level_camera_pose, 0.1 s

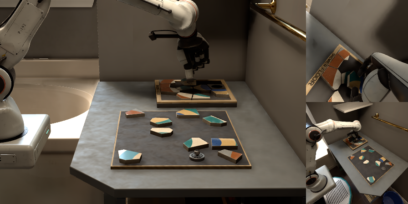R 139 476 1659, 19 98 -3, 12 1 99, 25, tips 24 35 155, 24 98 157, 9 64 90, -14 61 80, -32 59 73. Base. Camera 535, 0 32 95, 100 0 0
R535619665519598497512501599025t500500500i500500500m500500500r500500500l500500500 B500500500

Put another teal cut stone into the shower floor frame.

R536619672517598504479500598010t501515495i502486495l501500500
